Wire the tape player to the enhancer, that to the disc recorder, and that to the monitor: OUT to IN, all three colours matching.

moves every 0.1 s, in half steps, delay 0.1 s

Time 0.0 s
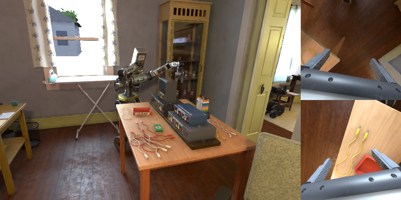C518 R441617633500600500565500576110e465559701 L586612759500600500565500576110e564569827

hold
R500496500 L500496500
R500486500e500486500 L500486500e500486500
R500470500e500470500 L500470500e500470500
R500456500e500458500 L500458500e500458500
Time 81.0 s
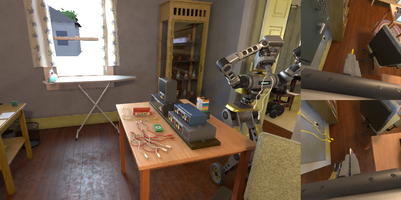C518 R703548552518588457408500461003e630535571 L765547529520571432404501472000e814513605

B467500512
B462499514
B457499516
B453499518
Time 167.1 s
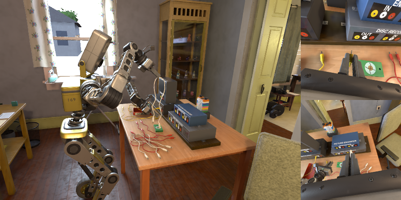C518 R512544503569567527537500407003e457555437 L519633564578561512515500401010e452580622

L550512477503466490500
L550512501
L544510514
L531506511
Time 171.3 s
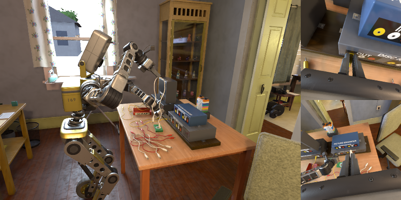C518 R512544503569567528537500407003e457555437 L537636564569569521529500404012e454584607

hold
hold
hold
L487486495
L471472493500498500507
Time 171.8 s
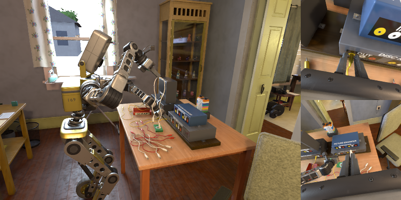C518 R512544503569567528537500407003e457555437 L537636565569569521529500404020e454584608

L452464507498492500500
L441468530498488502514
L436486563500480502500
L438506587500472502505e488492561
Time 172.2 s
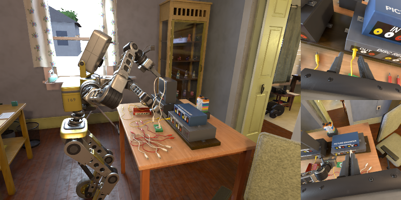C518 R512544503569567528537500407003e457555437 L528629566568570524533500406041e454580614

L443526592500468502500
L448538586500472502500
L460540564500480502500
L476528543500486502500
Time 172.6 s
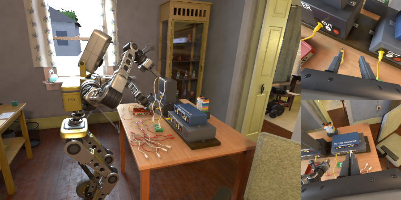C518 R512544503569567528537500407003e457555437 L516633584561570537551500414046e451580627

L488516519
hold
hold
hold
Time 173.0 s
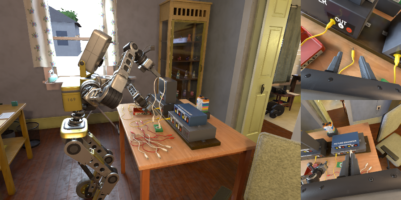C518 R512544503569567528537500407003e457555437 L512637589558571540557500418046e449582630

hold
L512506503498492500474
L527512505498484500500
L533522507498480502500
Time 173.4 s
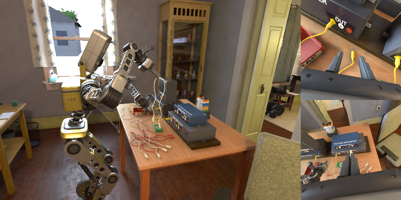C518 R512544503569567528537500407003e457555437 L515638590556571543561500421020e450583628

L529526507498482502500
L519526504500488500500
L508526501
L502526500
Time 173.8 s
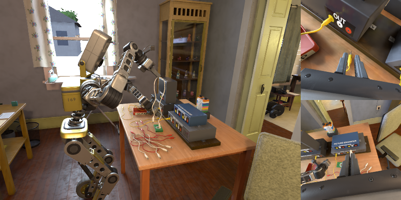C518 R512544503569567528537500407003e457555437 L519644591551572548568500427020e451587622

L500522500
hold
L500504500
hold
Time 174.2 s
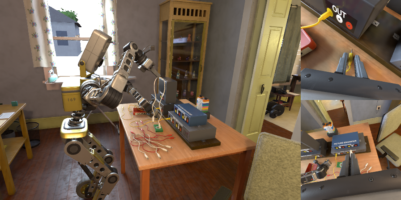C518 R512544503569567528537500407003e457555437 L519647591551572548568500427020e451589622

L500500500500500500480
hold
hold
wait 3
L498480500500500500506
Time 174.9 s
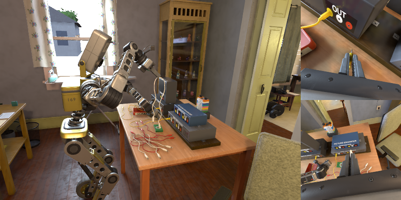C518 R512544503569567528537500407003e457555437 L519647591551572548568500427009e451589622

L496458502500502500500
L489436509500504500500
L480422520500506500500
L470416537500512500500
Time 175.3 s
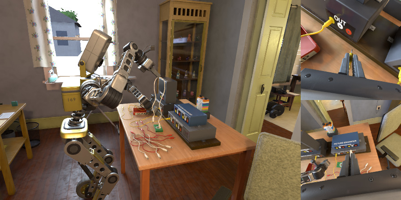C518 R512544503569567528537500407003e457555437 L518639592552572547567500426010e451584625

L465420556500520500500
L469432573500524500500
Re500500500 L476446587500528500500e432458603
L483458596500530500500
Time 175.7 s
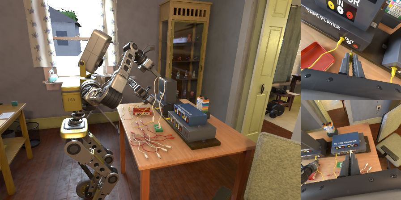C518 R512544503569567528537500407003e457555437 L511622603558571539557499418010e443575643

L486464600500530500500
L492470597500530500500
L501474590500528500500
L525490566500518500500
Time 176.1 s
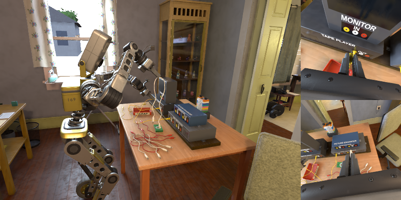C518 R512544503569567528537500407003e457555437 L508614623565571526537499407010e424570663

L544506538
L546512518e523502486
L535506509e519498488
L519500506e509494493
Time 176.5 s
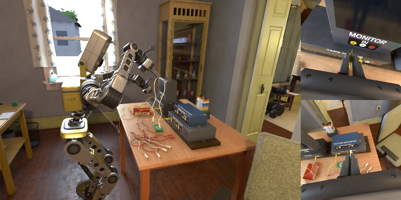C518 R512544503569567528537500407003e457555437 L515614633567571520529499404010e421570665

Le504500498
L500500500
hold
hold
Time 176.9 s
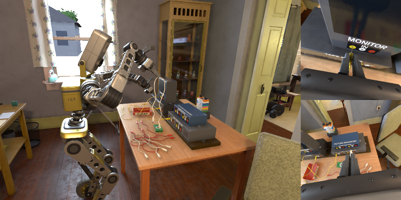C518 R512544503569567528537500407003e457555437 L518614634567571520530499404010e422570664

hold
hold
hold
L502500500500502500490
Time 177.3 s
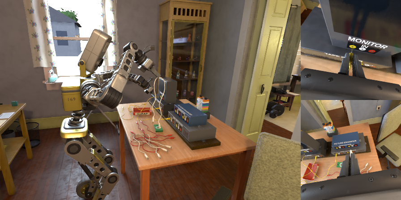C518 R512544503569567528537500407003e457555437 L518614634567571520530499404010e422570664

L506498501500502502500
L508498503500502504500
L510498503
L510500503
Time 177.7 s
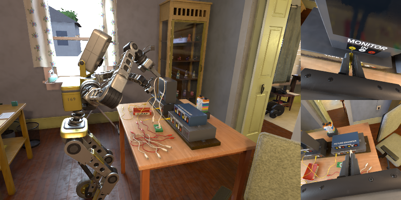C518 R512544503569567528537500407003e457555437 L519614634566572520528500404009e423570664

L510500503
L510502503
L512500503
L512500503
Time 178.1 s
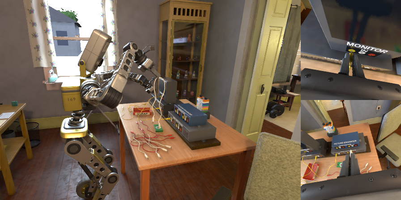C518 R512544503569567528537500407003e457555437 L521614635566572520528500404009e424570663

L512500503
L515500505
L517500504
L519500506
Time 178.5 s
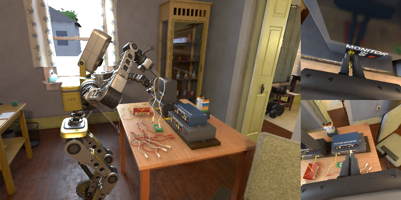C518 R512544503569567528537500407003e457555437 L523614635566573519528500404009e425570662

hold
hold
L510500503
L506500501
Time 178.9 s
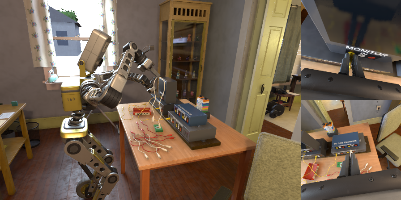C518 R512544503569567528537500407003e457555437 L523614635565573519528500404009e426570662

L502500502
L500500500
hold
hold
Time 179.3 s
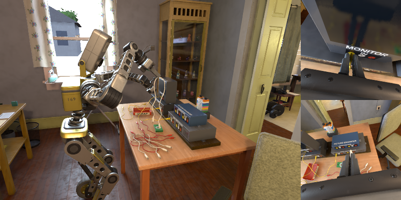C518 R512544503569567528537500407003e457555437 L523614635566572520528500404009e425570662

hold
L500500500500500500510
hold
hold
hold
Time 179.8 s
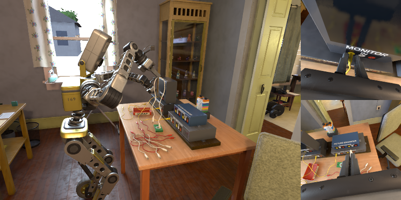C518 R512544503569567528537500407003e457555437 L523614635566572520528500404019e425570662

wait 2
R500500504 L488488497
R501500508500498500500 L477476492
R499500514500496500500 L465462491500502500500
R500500518500494500500 L453458495500506500505
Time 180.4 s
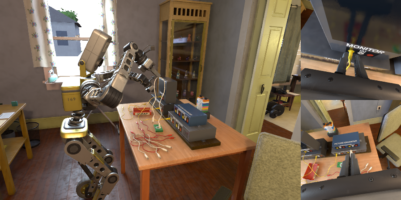C518 R512544504569567528538500408003e457555437 L520611634566572519528500404019e424569663

R501500526500494500500 L442456504502512498500
R501500534502492498500 L433460513502520498507e427486537
R502500542502490498500 L426466525500532498500e400492544
R501500548500488500500 L421474534500540496507e382502542
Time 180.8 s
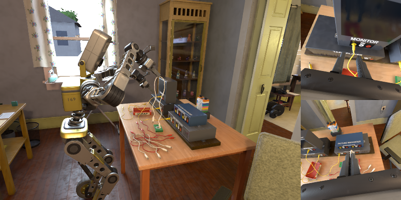C518 R513544510568566532543500410003e459554439 L507602635569571512517501401031e412566669

R501500554500488500500 L420478540499542494500
R502502562502486498500 L420480540500542496506
R503502568502484498500 L423480538500540496500
R503502574502482498500 L431482533500538496500
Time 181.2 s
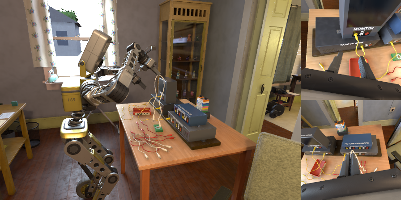C518 R513545522564566539551500414003e463551443 L489597644572569491487500401044e387568676

R504502578502480498500 L446486525500530496500
R504502582502480498500e526478538 L465492516500520498500
R502502582502480498500 L483496508
R502500582502480498500 L494500503500502500503
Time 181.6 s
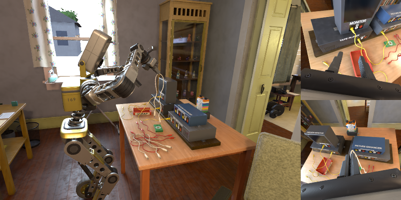C518 R514545539559565548563500422003e469547451 L479594648571567477468501405044e371570676

R502502582502480498500
R504502582502480498500 L502500500
R502500582502480498500
R502500582502480500500
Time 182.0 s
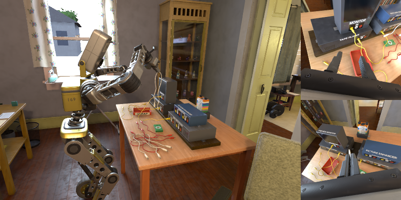C518 R514545559551564558575500434003e477543464 L479594648571567477468501405047e371570676

R502502578502480500500
R501502574502480498500e517492551
R501500568502482498500
R502500562502486498500
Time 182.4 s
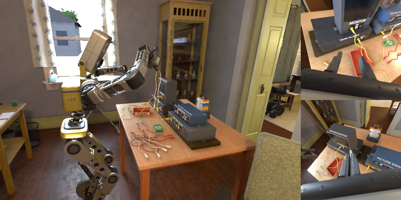C518 R514546574543563565583500444003e480542472 L479594648571567477468501405047e371570676

R502502556502488500500
R501500548502488500500
R500500540502490500500
R501500534502492498500
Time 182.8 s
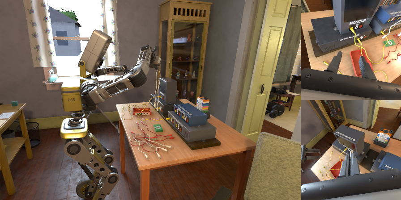C518 R515546585537562569588500452003e483542482 L479594648571567477468501405047e371571676

R501500528502494498500
R500500522500494500500
R501500514500496500500
R501500508
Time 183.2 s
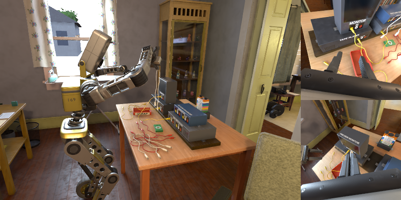C518 R515546591534562571590500456003e484542487 L479594648571567477468501405047e371571676

hold
hold
R500500500
hold
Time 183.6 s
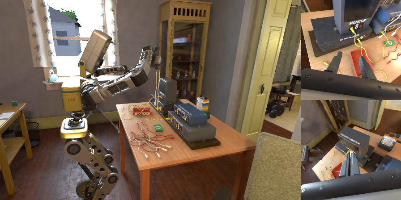C518 R515546591534561571590500457003e484542488 L479594648571567477468501405047e371571676

hold
hold
hold
hold
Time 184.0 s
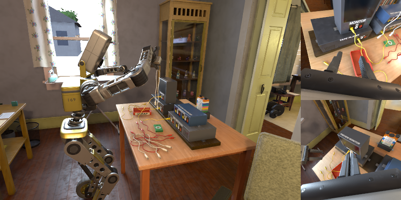C518 R515546591534561571590500457003e484542488 L479594648571567477468501405047e371571676

hold
hold
hold
hold
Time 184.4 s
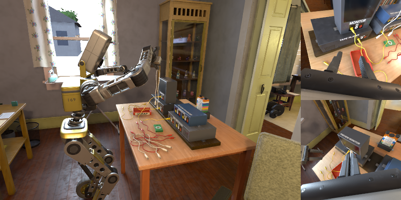C518 R515546591534561571590500457003e484542488 L479594648571567477468501405047e371571676

hold
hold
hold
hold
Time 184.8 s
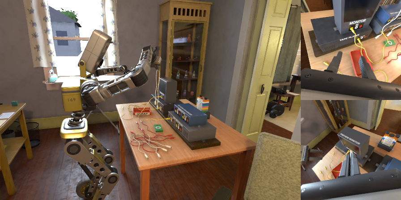C518 R515546591534561571590500457003e484542488 L479594648571567477468501405047e371571676

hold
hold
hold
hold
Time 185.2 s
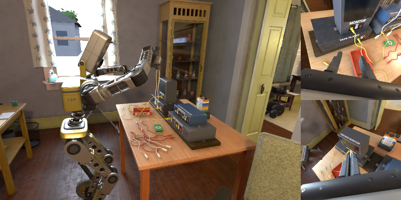C518 R515546591534561571590500457003e484542488 L479594648571567477468501405047e371571676

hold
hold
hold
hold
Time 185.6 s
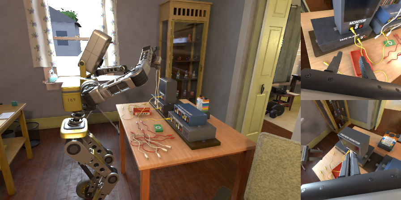C518 R515546591534561571590500457003e484542488 L479594648571567477468501405047e371571676

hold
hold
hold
R500506502
R500512502
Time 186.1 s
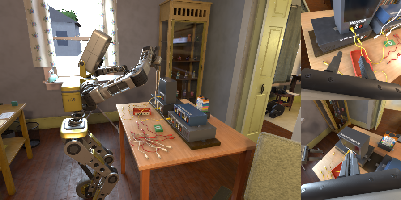C518 R515546591534561571590500457003e484542488 L479594648571567477468501405047e371571676

R498522504498500502500
R496530504
R493542507496498502500
R489548507496498502500
